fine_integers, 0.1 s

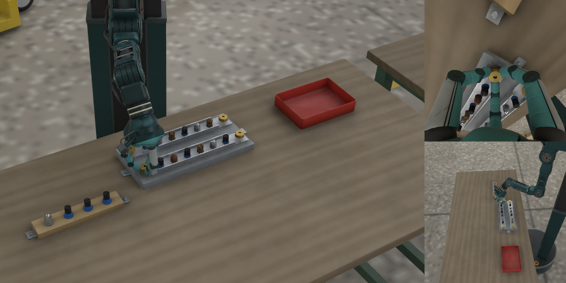R 409 46 44, 0 0 -100, -89 -45 0, 19, tips 0 -18 151, 15 9 151, -16 9 152. Base. Camera 1784 60 1229, -77 9 -63, 8 100 4
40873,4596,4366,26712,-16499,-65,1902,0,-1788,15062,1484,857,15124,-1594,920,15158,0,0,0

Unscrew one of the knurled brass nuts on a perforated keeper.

40874,4594,4360,29686,-10194,-56,421,0,-1007,14744,47,-7,14282,-131,99,14311,-1,0,1
